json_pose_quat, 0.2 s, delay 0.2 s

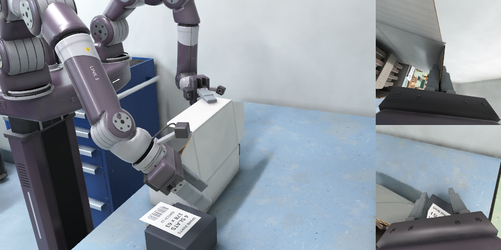R 598 -275 157, 60 36 -71, 51 -86 0, 50. L 494 38 234, 68 -73 -4, 4 -1 100, 8. Base. Camera 852 -823 571, -41 82 -40, 90 43 -5
{"right": {"position": [0.598, -0.275, 0.157], "rotation": [0.101, -0.893, -0.244, -0.365], "gripper": 0.050}, "left": {"position": [0.494, 0.038, 0.234], "rotation": [0.648, 0.667, 0.272, 0.248], "gripper": 0.008}, "base": [0.000, 0.000, 0.000]}

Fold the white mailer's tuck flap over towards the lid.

{"right": {"position": [0.599, -0.275, 0.157]}, "left": {"position": [0.498, 0.036, 0.212], "rotation": [0.697, 0.597, 0.134, 0.374]}}
